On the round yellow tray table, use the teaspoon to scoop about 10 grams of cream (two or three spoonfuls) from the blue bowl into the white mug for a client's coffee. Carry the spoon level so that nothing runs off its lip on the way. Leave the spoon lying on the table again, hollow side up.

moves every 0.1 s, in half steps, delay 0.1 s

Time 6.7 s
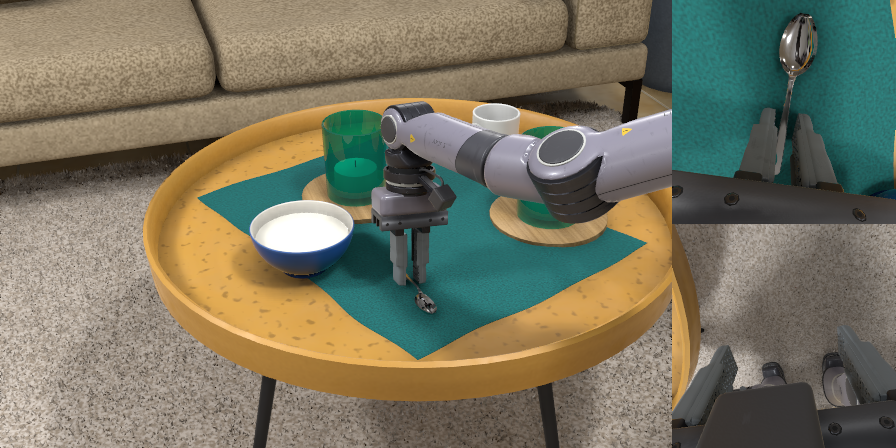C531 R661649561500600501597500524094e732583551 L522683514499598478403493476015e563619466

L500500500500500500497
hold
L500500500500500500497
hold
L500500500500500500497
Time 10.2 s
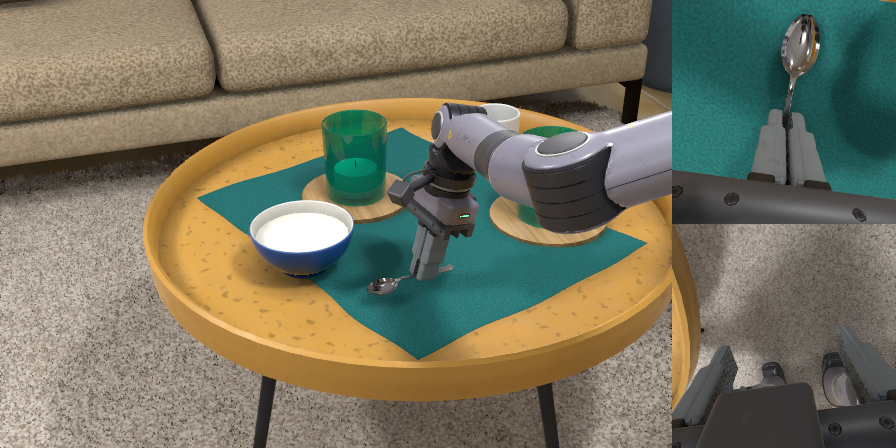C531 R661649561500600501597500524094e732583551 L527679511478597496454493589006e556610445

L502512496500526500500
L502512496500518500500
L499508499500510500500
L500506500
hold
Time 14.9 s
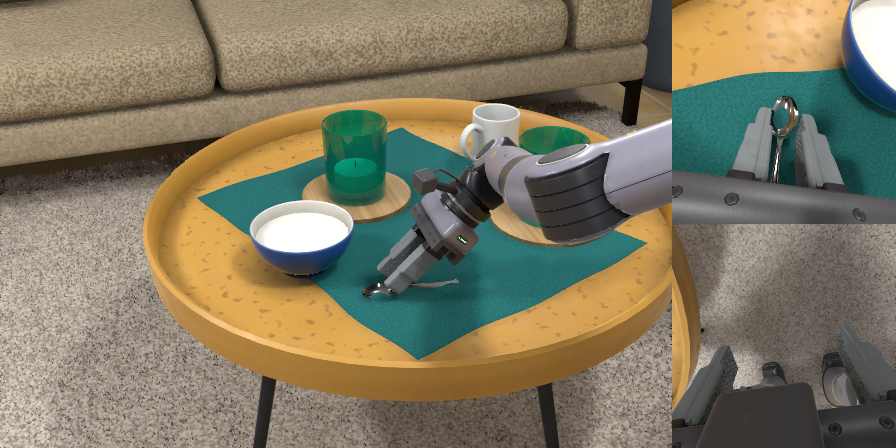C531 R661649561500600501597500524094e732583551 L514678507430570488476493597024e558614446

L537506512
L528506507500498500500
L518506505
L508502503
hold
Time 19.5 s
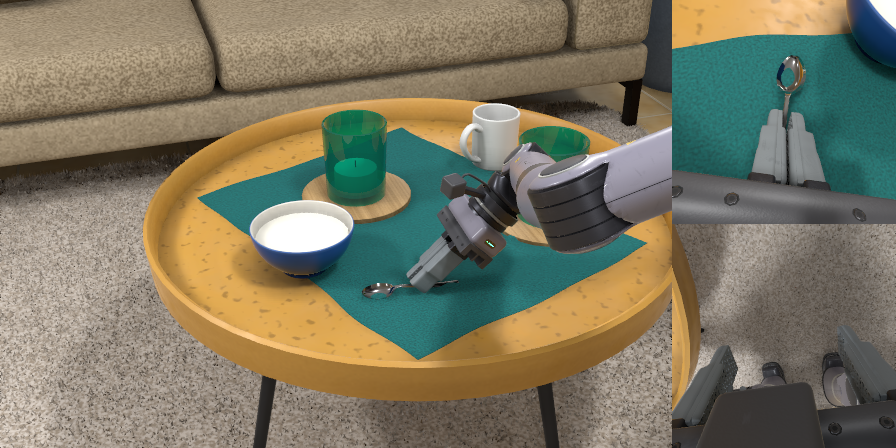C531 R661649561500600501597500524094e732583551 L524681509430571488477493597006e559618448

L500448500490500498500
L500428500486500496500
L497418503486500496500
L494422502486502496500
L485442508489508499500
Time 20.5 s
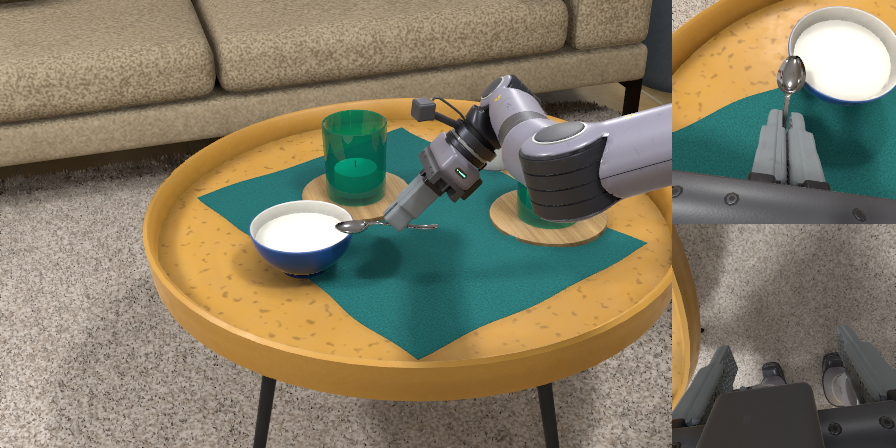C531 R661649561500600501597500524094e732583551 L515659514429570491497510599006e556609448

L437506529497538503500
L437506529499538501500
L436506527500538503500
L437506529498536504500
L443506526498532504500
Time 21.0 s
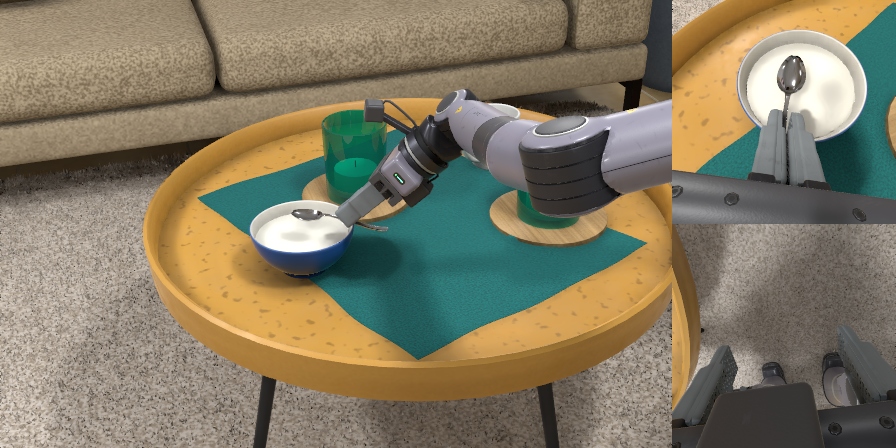C531 R661649561500600501597500524094e732583551 L500660521428569511526512596006e555606446

L452504524500528503500
L465502515499520501500
L477502510499512501500
L490502506500506500500
hold
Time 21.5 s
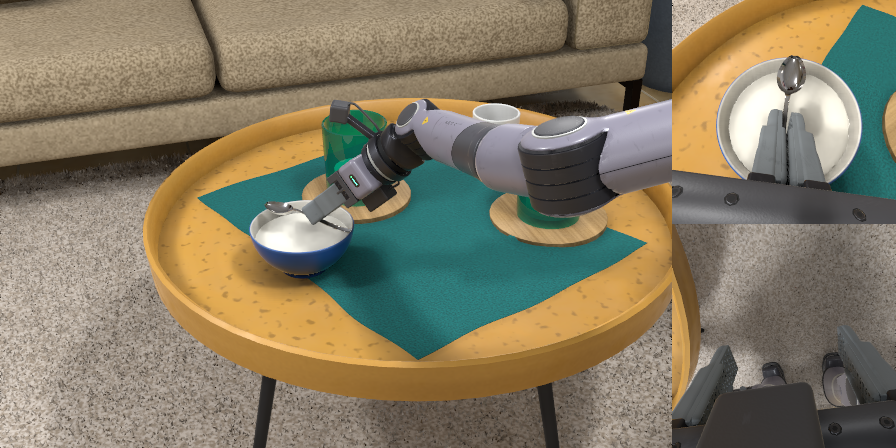C531 R661649561500600501597500524094e732583551 L489662526430567525546515588006e556607448

hold
hold
L501502499497500497500
L501508499494500490500
L501514499488500481500
L501518499486500475500
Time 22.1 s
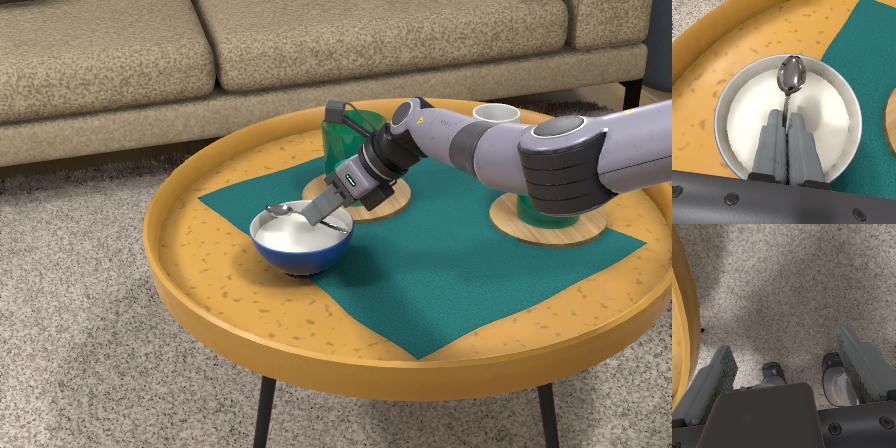C531 R661649561500600501597500524094e732583551 L489663526434571524547515587006e556608449

L500520500485500474500
L500520500485500474500
L501518501484500476500
L503512500488500481500
L503508500494500490500
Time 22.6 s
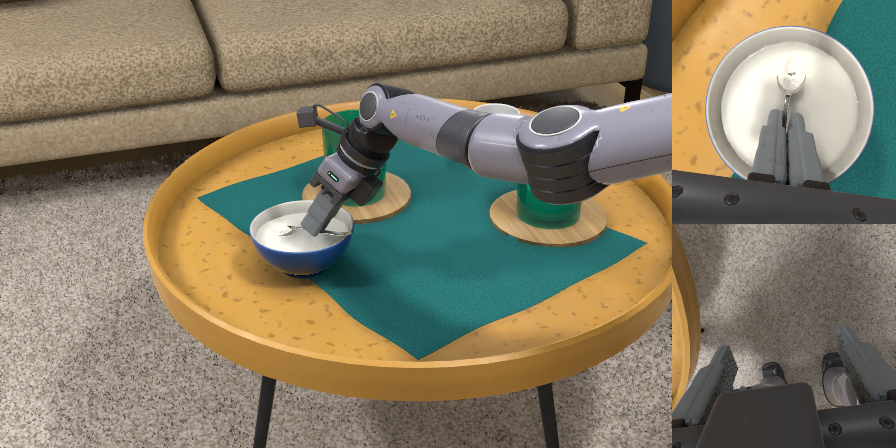C531 R661649561500600501597500524094e732583551 L489668526452587513551515585006e557610460

L500504500496500496500
L500502500
hold
hold
hold
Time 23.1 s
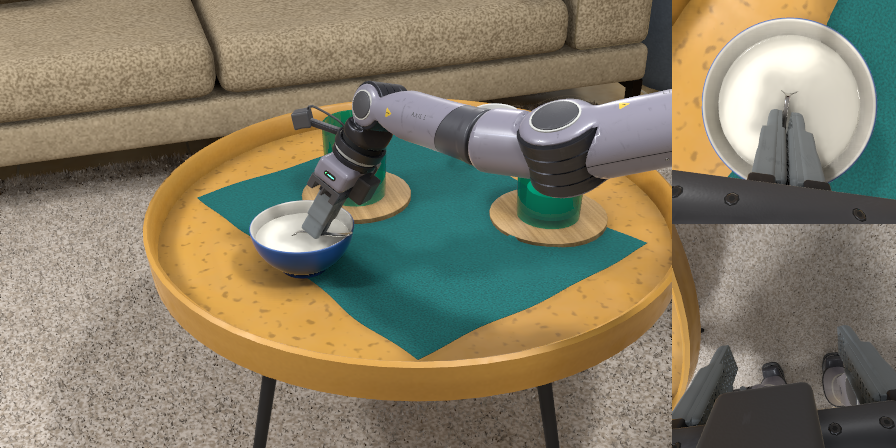C531 R661649561500600501597500524094e732583551 L489668526455589511552516584006e558610464

hold
hold
hold
L496486501512498519500
L494474500523498538500
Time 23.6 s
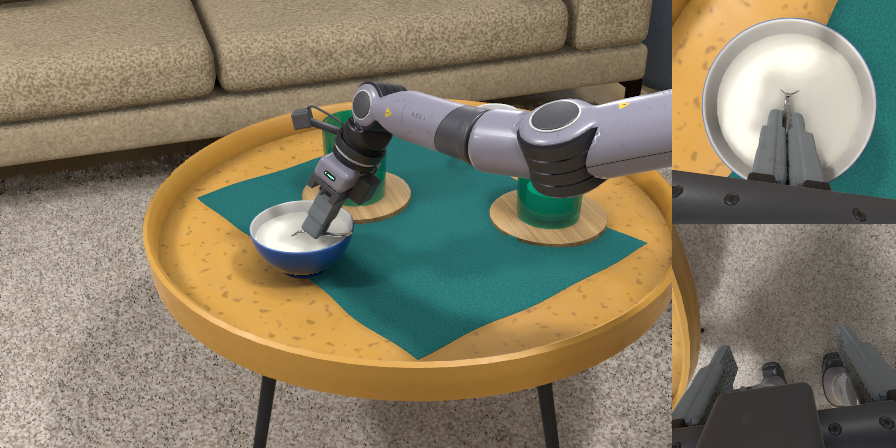C531 R661649561500600501597500524094e732583551 L489668526454588511551516584006e558610464

L499470501527500543500
L500474503525502537500
L498482504517502525500
L500490503509500513500
hold
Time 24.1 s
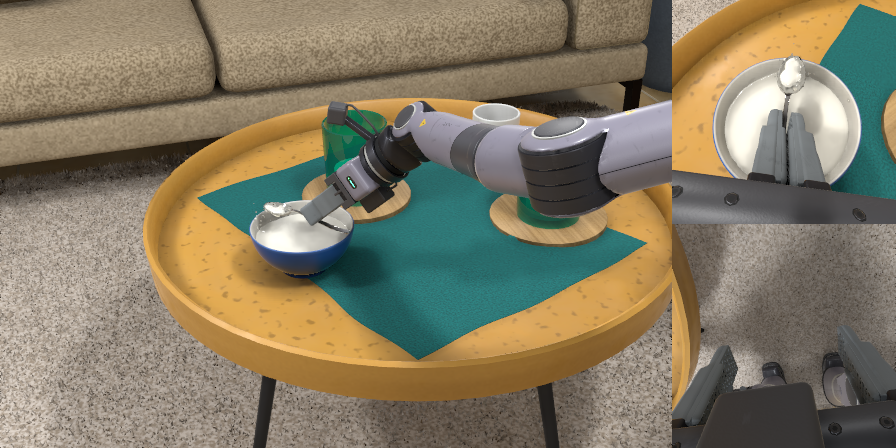C531 R661649561500600501597500524094e732583551 L488662526430567527547514587006e556608448

L500498500501500501500
hold
hold
hold
hold
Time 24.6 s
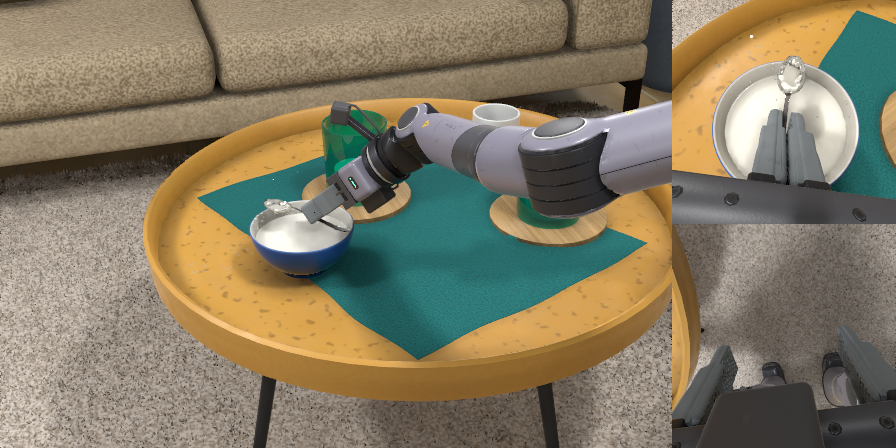C531 R661649561500600501597500524094e732583551 L488662526429565527546513588006e556608448

hold
hold
hold
hold
hold
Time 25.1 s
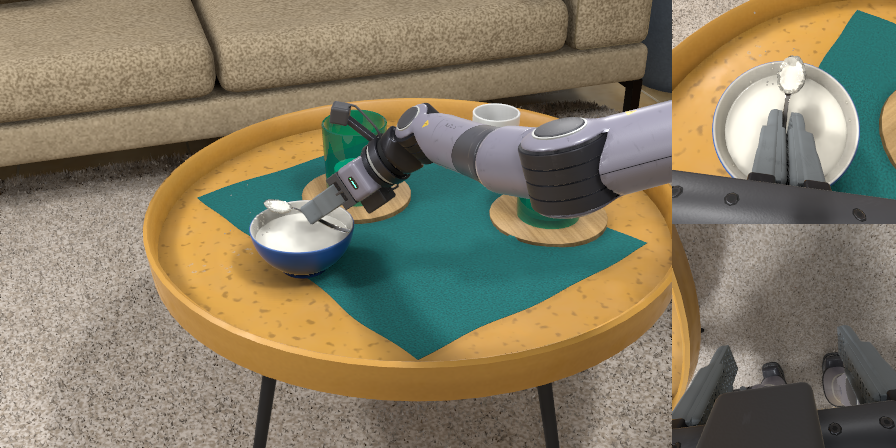C531 R661649561500600501597500524094e732583551 L488662526430566527546513588006e556608448

hold
hold
hold
hold
hold
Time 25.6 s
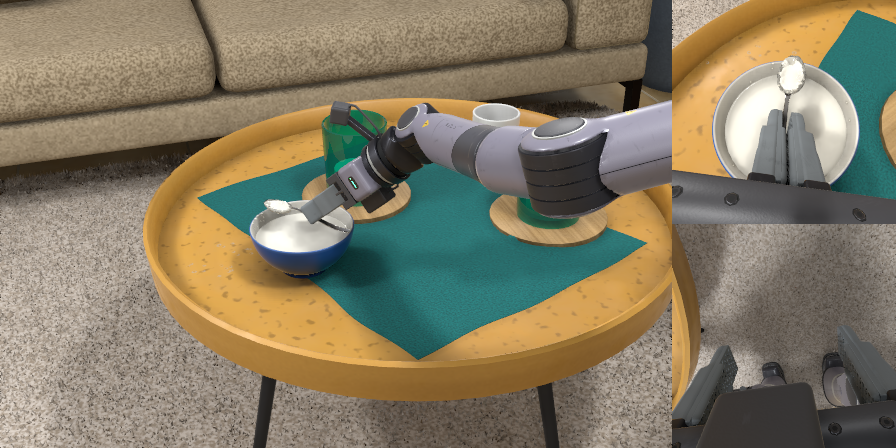C531 R661649561500600501597500524094e732583551 L488662526430566527546513588006e556608448

hold
hold
hold
hold
hold
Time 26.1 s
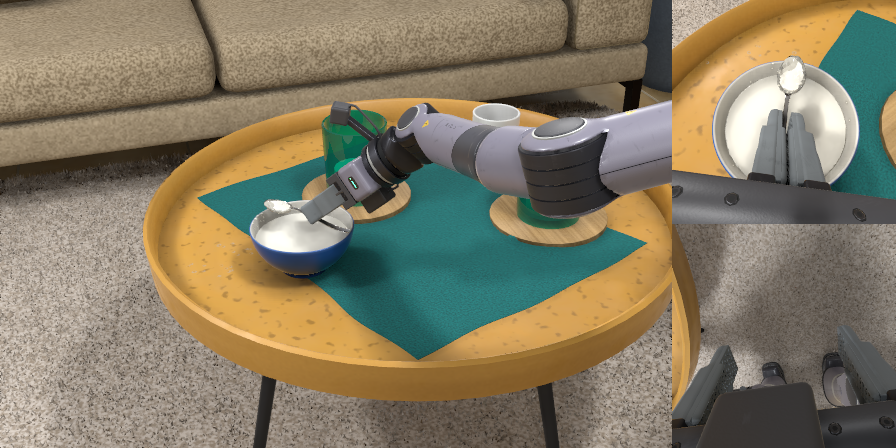C531 R661649561500600501597500524094e732583551 L488662526430566527546513588006e556608448

hold
hold
hold
hold
hold
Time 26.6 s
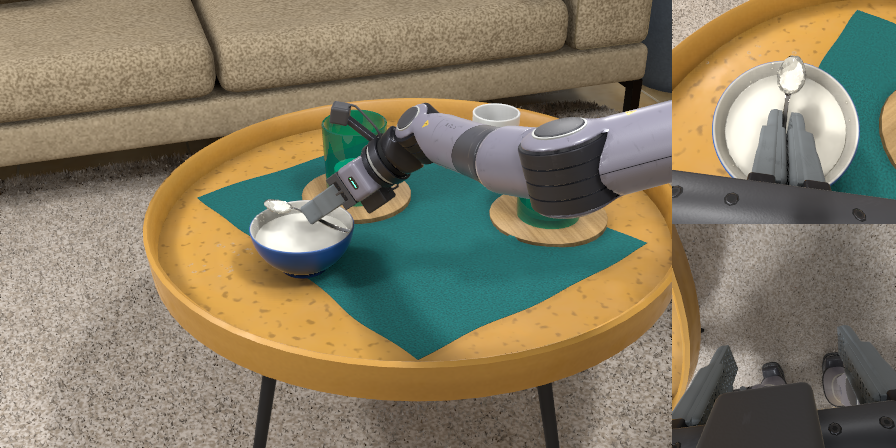C531 R661649561500600501597500524094e732583551 L488662526430566527546513588006e556608448

hold
hold
L500500500499500501500
hold
L503496503499500501500
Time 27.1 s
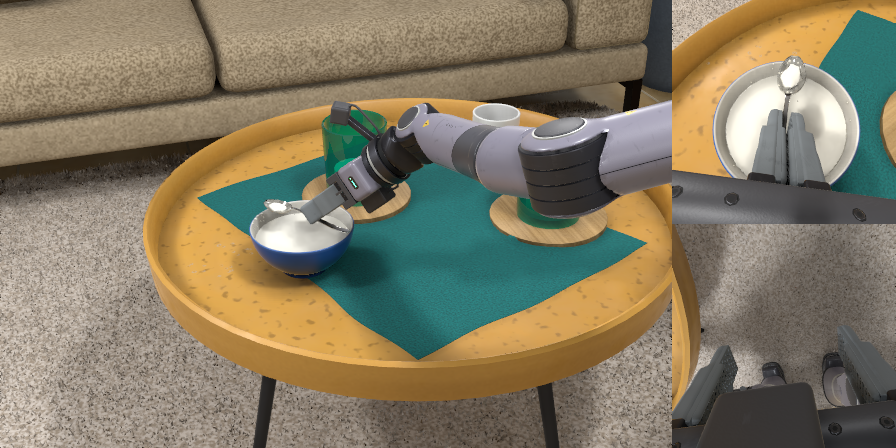C531 R661649561500600501597500524094e732583551 L488662526429565527546514587006e556608448

L507492505
L512488508
L515484511500502503500
L520478514
L526474517500502500500
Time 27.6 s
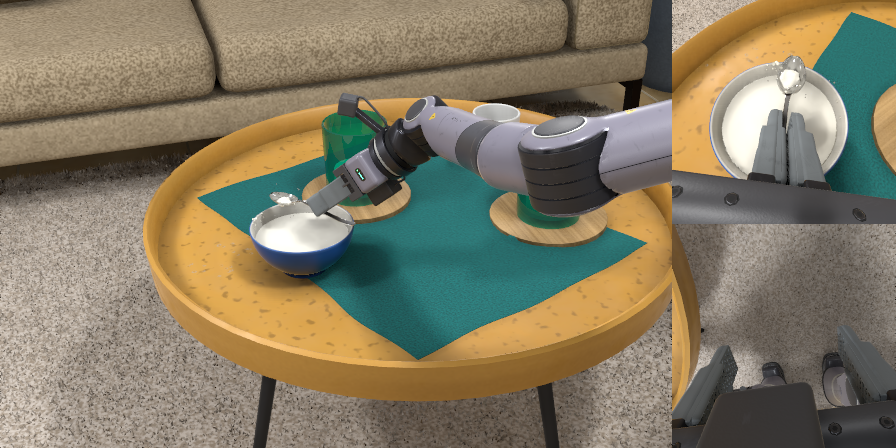C531 R661649561500600501597500524094e732583551 L490660528429565527546515587006e555607448

L530470522500504500500
L537470526500504500500
L545468533500504500500
L550468536500504497500
L557470540499506499500
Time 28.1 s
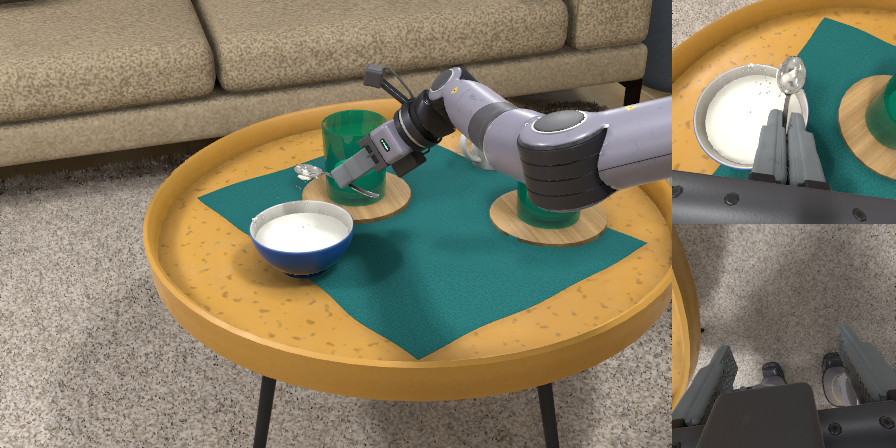C531 R661649561500600501597500524094e732583551 L499652534429564529549515586006e555606448

L562472544499506499500
L566474548500508500500
L570476553501508499500
L573482556501508499500
L576488559501508499500
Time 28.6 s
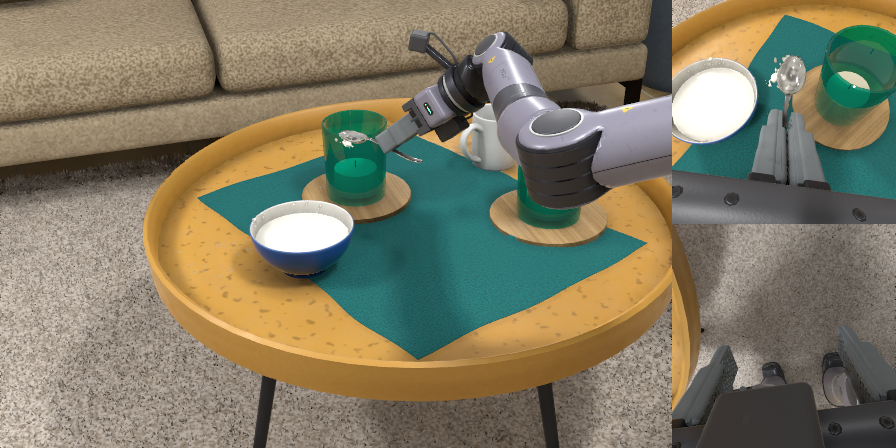C531 R661649561500600501597500524094e732583551 L517644547432565533555515582006e556609455

L577492560501508499500
L577496560500508500500
L576498561499508499500
L577500563500508497500
L574500563501508499500
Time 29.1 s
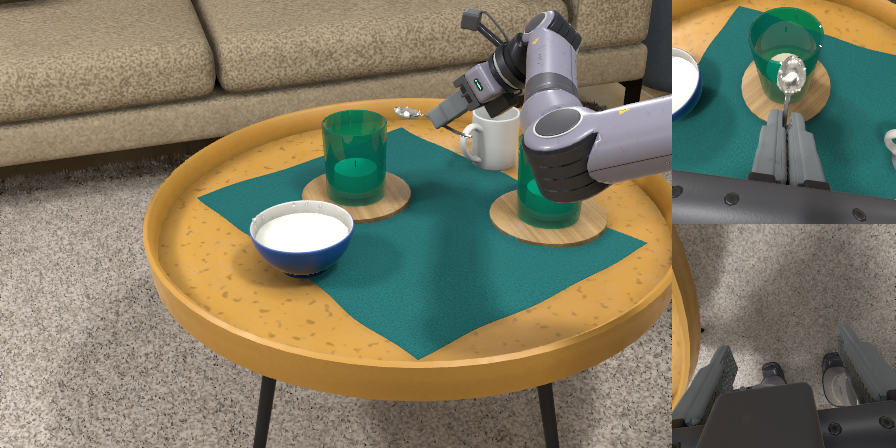C531 R661649561500600501597500524094e732583551 L537642562435566538561514578006e561614468

L576500561501508499500
L571500560501508499500
L567502558501508499500
L562506555500508500500
L559508552500506500500
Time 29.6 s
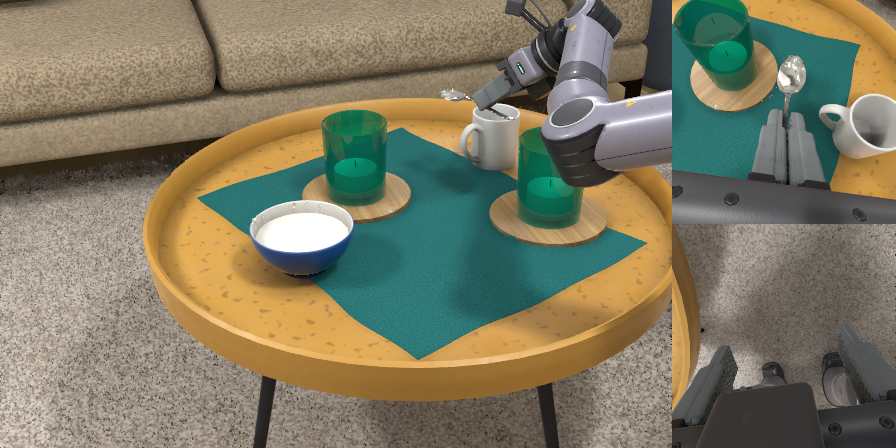C531 R661649561500600501597500524094e732583551 L556643578439566543566512574006e569618483

L554512549501506501500
L548514546503506500500
L543516540501506499500
L538518534
L531518529500504500500
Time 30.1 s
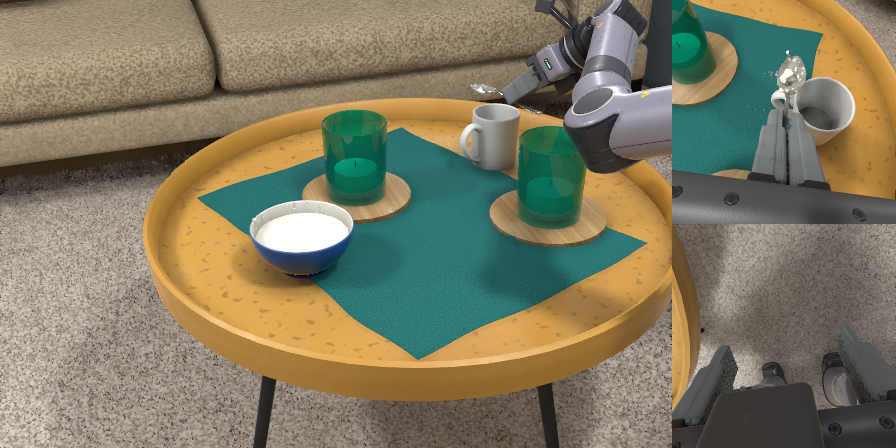C531 R661649561500600501597500524094e732583551 L569646589441566547570512571006e579619494

L527518524
L519516518
L515514514500502500500
L511510509499502501500
L508506506
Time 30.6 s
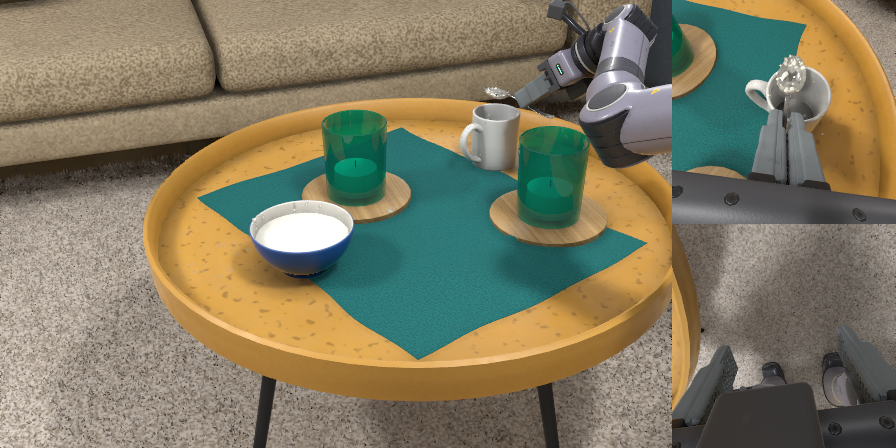C531 R661649561500600501597500524094e732583551 L574650594442566548571512569006e585620499

L504504504
L501502501499500501500
L500500500
hold
hold
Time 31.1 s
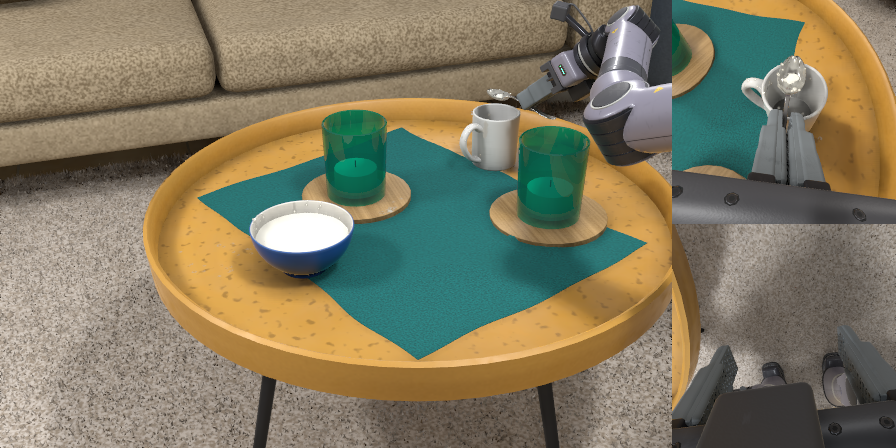C531 R661649561500600501597500524094e732583551 L575651595441566547571514569006e586620500

hold
hold
hold
hold
hold
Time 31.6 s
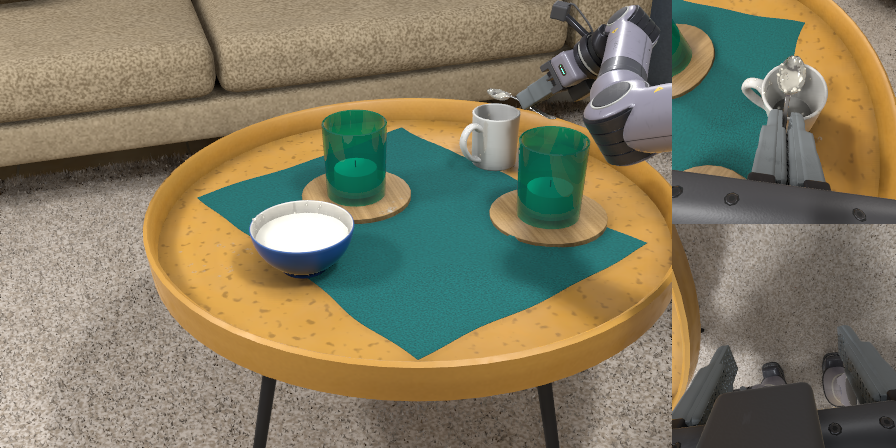C531 R661649561500600501597500524094e732583551 L575651595441566547571514569006e586620500

hold
hold
hold
hold
hold
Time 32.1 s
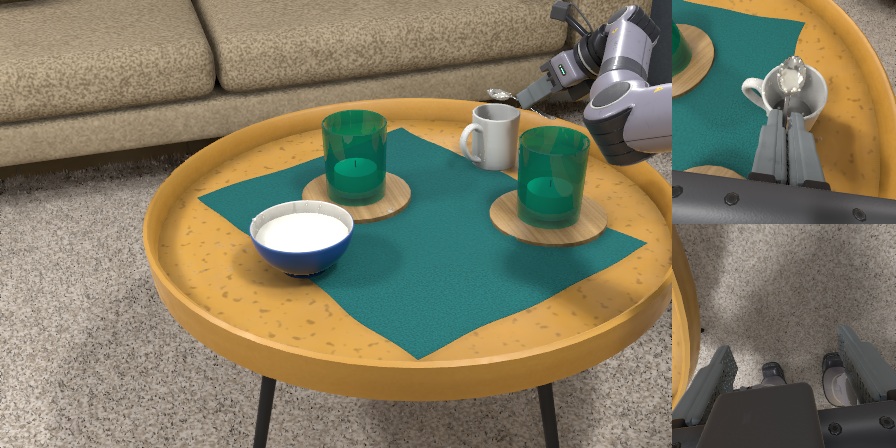C531 R661649561500600501597500524094e732583551 L575651595441566547571514569006e586620500

hold
hold
hold
hold
hold
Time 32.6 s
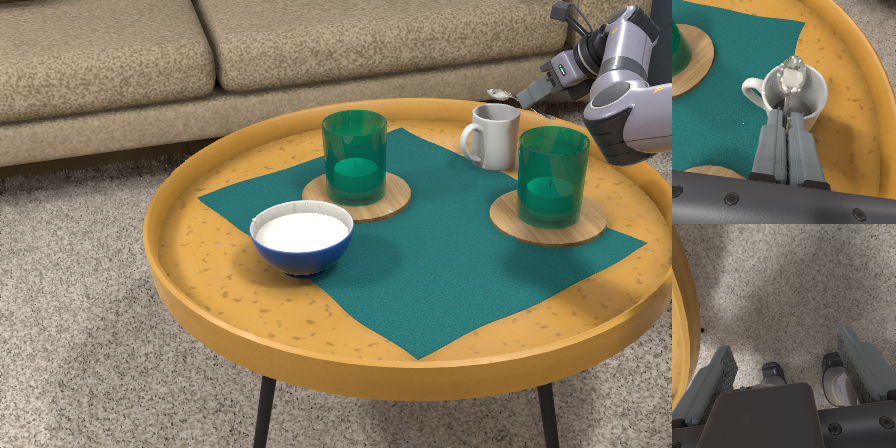C531 R661649561500600501597500524094e732583551 L575651595441566547571514569006e586620500

hold
hold
hold
hold
hold
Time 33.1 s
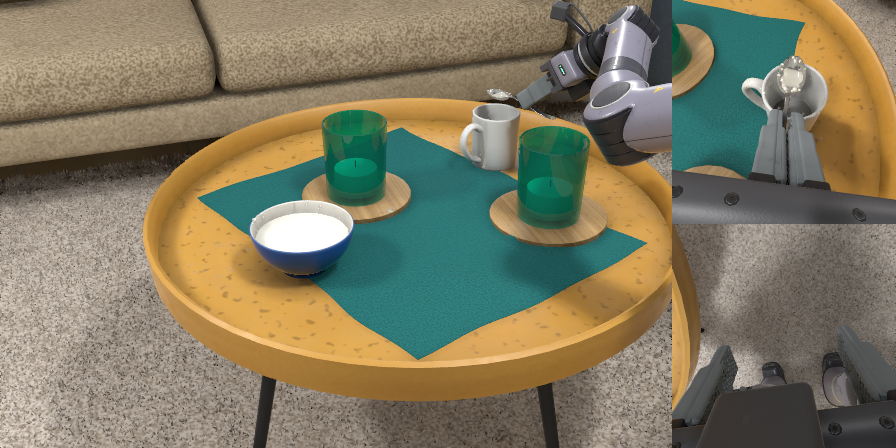C531 R661649561500600501597500524094e732583551 L575651595441566547571514569006e586620500

hold
hold
hold
hold
hold
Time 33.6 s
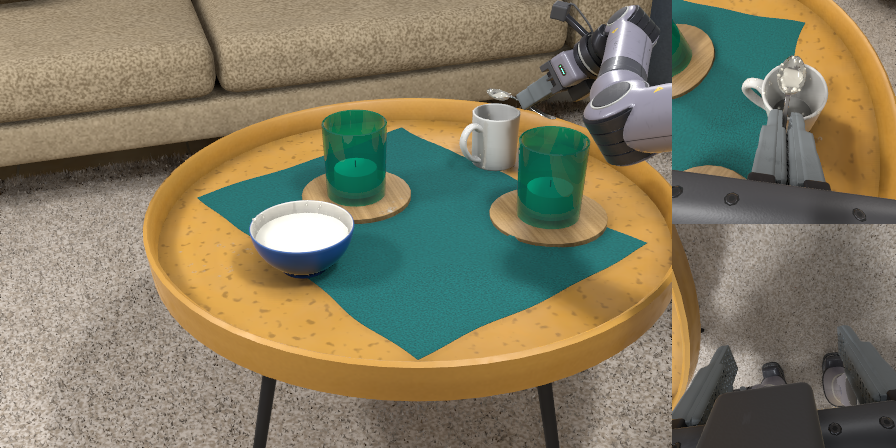C531 R661649561500600501597500524094e732583551 L575651595441566547571514569006e586620500

hold
hold
hold
hold
hold
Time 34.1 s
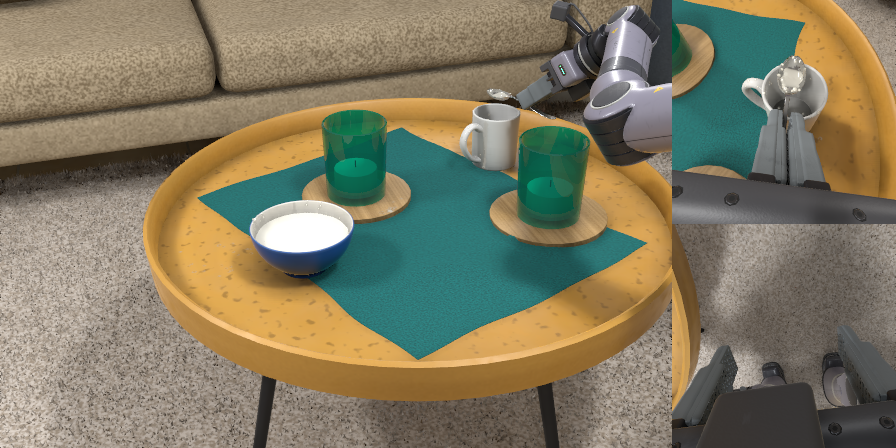C531 R661649561500600501597500524094e732583551 L575651595441566547571514569006e586620500

hold
hold
hold
hold
hold
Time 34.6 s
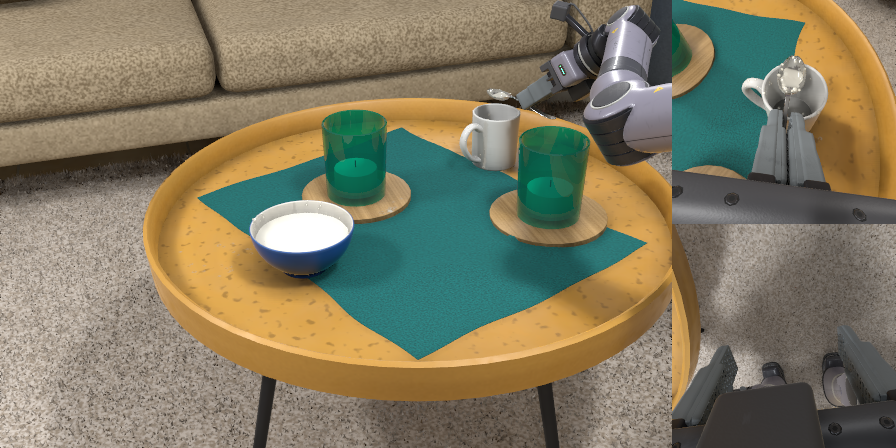C531 R661649561500600501597500524094e732583551 L575651595441566547571514569006e586620500

hold
hold
hold
hold
hold
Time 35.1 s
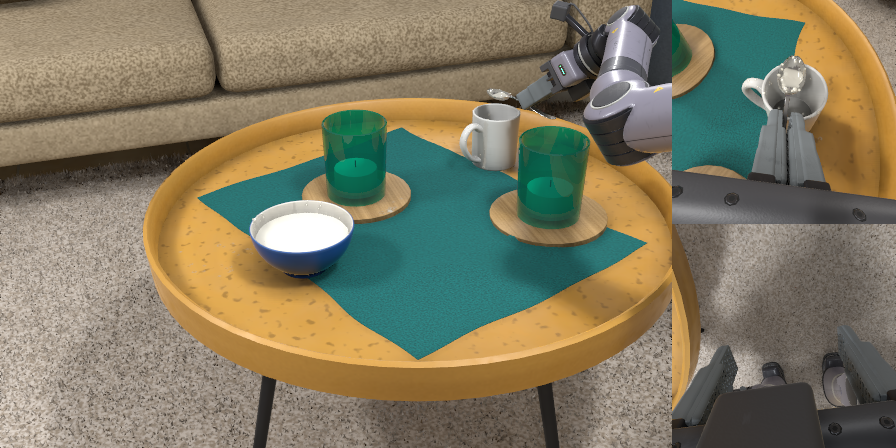C531 R661649561500600501597500524094e732583551 L575651595441566547571514569006e586620500

hold
hold
L500500500500500494500
L501502501501500489500
L501504501501500477500
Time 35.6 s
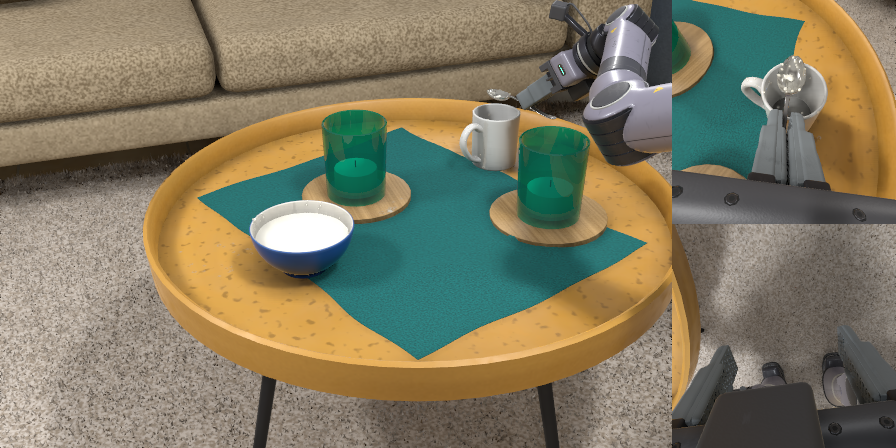C531 R661649561500600501597500524094e732583551 L575651595443567547571512569006e586620500

L503506503501500467500
L503504503501498459500
L504504504501496459500
L501504504501496459500
L501504504501494459500
